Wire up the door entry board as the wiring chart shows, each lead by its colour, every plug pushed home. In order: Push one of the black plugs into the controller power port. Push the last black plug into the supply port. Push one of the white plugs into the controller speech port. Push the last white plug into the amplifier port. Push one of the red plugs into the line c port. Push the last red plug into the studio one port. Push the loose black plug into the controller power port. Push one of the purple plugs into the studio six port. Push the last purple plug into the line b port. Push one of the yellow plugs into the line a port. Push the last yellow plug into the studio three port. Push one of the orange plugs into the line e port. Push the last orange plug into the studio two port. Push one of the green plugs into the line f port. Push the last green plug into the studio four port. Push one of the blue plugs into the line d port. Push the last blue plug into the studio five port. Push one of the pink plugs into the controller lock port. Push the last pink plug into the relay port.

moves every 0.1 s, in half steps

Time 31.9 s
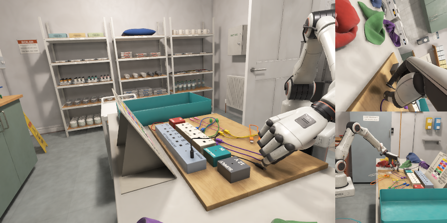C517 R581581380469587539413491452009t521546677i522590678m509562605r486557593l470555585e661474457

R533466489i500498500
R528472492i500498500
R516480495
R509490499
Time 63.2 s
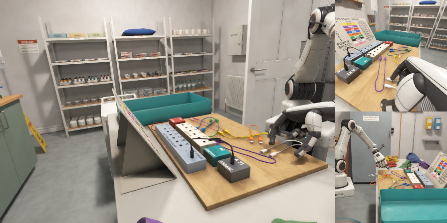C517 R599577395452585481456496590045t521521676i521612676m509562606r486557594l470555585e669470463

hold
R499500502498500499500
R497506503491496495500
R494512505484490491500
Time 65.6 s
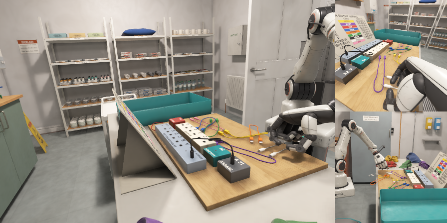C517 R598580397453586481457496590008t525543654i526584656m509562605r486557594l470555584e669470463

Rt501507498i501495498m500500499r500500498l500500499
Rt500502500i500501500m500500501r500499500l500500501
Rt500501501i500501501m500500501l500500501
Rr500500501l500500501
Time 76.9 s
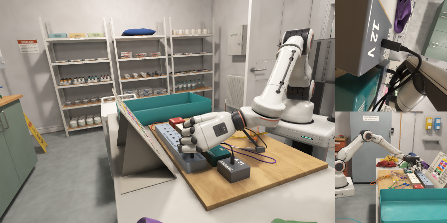C517 R511572401438543566427500431000t523554655i526579657m509564588r486562579l468560572e634491451

Rt504518491i503483490
Rt505520489i504481488
R502504501500500500500t505521489i503479487
R506506500499500502500t505523487i502477485
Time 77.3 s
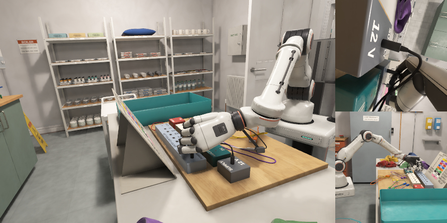C517 R511573401438543566427500431000t522555655i526579658m509564589r486561579l468559572e634491451

R507504496496500505500i505477485
R510506495495500509500
R510510495495500509500
R507516496498500506500
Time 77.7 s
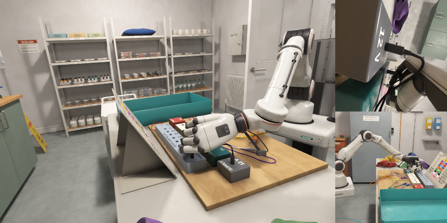C517 R512573400435541564428493431000t521555655i526579658m509564589r486561579l468559572e635491450

R505522497
R504526499
R504530499500500500500
R504530501
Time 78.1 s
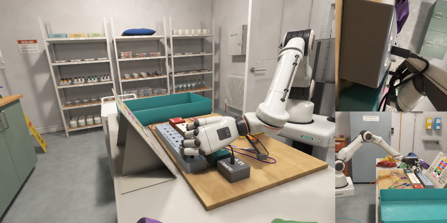C517 R513575400435541564428491431000t519555654i526579658m509564589r486561579l468559572e634492449

hold
R502514501
R502500501
R499494502
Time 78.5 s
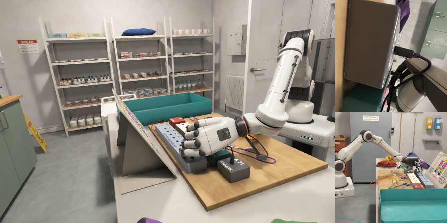C517 R513576400435542563428491431000t520555654i526579658m509564589r486561579l468559572e634492450

hold
hold
hold
hold
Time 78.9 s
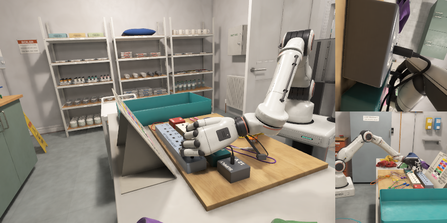C517 R512576400435541564428492431000t521555655i526579658m509564589r486561579l468559572e634492450

Rt506516491i503483489m500499504r500499502l501499502
Rt504503497i500497495m500499508r500497509l501497508
Rt503494500i499506498m500497512l501499508
Rt503493500i498508499m499498512r500498511l501498509
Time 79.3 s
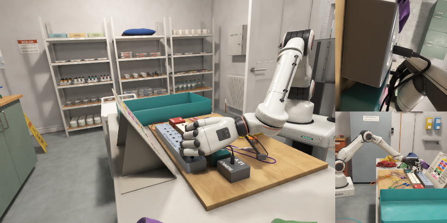C517 R512575400435541564428492431000t523553654i526580656m509561597r486558587l469557579e634492450

Rt502492501i499508501m499498508l501499506
Rt500496500i499503500m499501506r500500503
Rt500499500m500503505r500500501
R504498499i500499500
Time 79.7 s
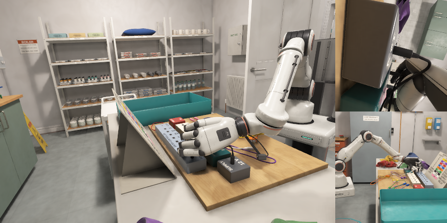C517 R512575400435541564428492431006t525546654i525588656m509560607r486557593l470556585e634492450

R513490491t500501500m500502501r500500501
R522480482t500501500m500500498
R532472470i500499500m500500497
R538470464m500500497
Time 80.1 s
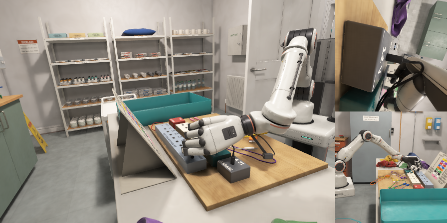C517 R517572396435541564428492431006t525547654i525587657m509562607r486557594l470556585e637491449

R535472467m500500497
R527478475
R515486484
Ri501497497m500499501
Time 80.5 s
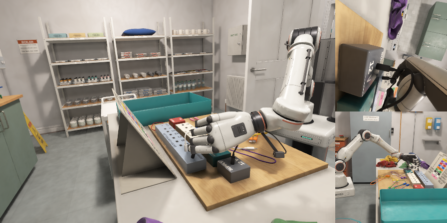C517 R521569392436541565427493432007t525547654i525589659m509562605r486557594l470556585e639490448

Ri501496497
Ri501496496
Rt499501501i501495496
hold
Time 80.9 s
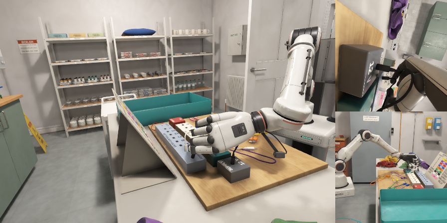C517 R521569392436541565427493432006t524547655i525588658m509561606r486557594l470556585e639490447

Ri501495495
Ri501495495
R514490490496496501500i501495495
R522484488489492496500t500500499i501495496
